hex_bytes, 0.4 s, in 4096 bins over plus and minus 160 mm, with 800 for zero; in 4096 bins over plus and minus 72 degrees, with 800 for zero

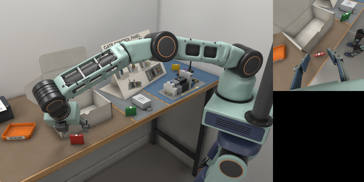R -231 533 662, -1 83 55, 100 -1 3, 73. Base. Camera 617, 0 49 87, 100 0 0

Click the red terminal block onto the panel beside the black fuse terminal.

7DC7FA82E7FF8047F7791800800800
